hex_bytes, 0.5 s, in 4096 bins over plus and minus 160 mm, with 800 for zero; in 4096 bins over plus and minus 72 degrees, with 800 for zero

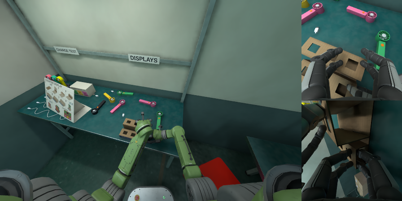R -47 725 342, -87 48 9, 46 87 -17, 0, tips 18 -5 145, 18 7 147, -18 10 148, -18 -3 144. L -53 668 439, -7 73 68, 99 -1 11, 45, tips 18 30 147, 18 -31 147, -18 -31 146, -18 31 146. Base. Camera 767, 0 70 71, 100 0 0

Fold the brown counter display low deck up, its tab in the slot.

803806798800800800F657FF6F186C8009908D48009A88D48006AF8A18048057FE800800800A5280080080080080080080080280C800800800800800800
